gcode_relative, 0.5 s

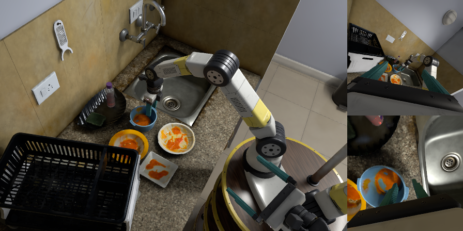R 489 -553 909, 6 5 -100, -67 -74 -7, 47. L 394 74 1367, 33 -91 -24, -82 -40 41, 110. Camera 751 333 2072, -25 -56 -79, -95 28 10

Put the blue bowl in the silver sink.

T1 G91 G1 X-3.4 Y-2.2 Z46.6 A-0.9 B-1.5 C0.5 S43.6
T2 G91 G1 X0.2 Y-0.2 Z-0.1
